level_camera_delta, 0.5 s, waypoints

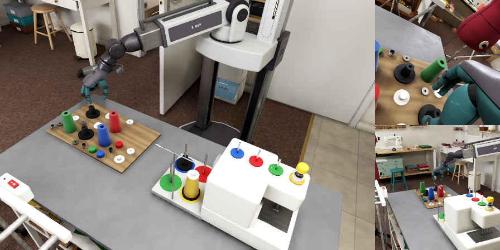R -349 675 930, 0 100 -1, -86 0 -51, 46, tips 15 17 122, 24 78 123, 6 77 123, -9 31 79, -18 32 70. Base. Camera 798, 4 65 76, 100 -6 0

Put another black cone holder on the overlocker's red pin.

R455543532500511501501t500500500m500500500r500500500l500500501 B500500500
